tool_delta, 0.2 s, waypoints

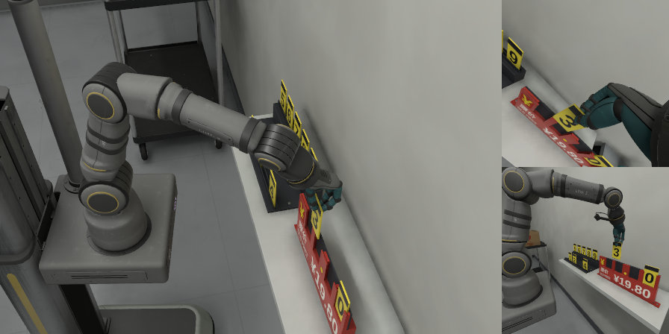R 134 821 694, -5 100 -1, 97 5 25, 0, tips 13 32 105, 17 45 105, 4 44 104. Base. Camera 1057, 0 72 70, 100 0 0

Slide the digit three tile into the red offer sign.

R408506504500499500501t500509497i501496498m500497499 B500500500
